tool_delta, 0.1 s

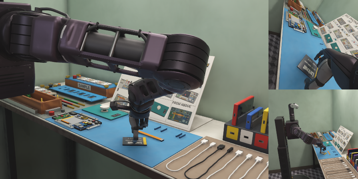R 9 362 834, 0 100 0, -5 0 100, 41, tips 12 3 97, 12 76 98, 5 37 62, -8 34 55, -18 33 50. Base. Camera 387, 1 24 97, 100 -3 0

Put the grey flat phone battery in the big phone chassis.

R500513502501500503499t501500500i500500500m500500500r500500500l500500500 B500500500
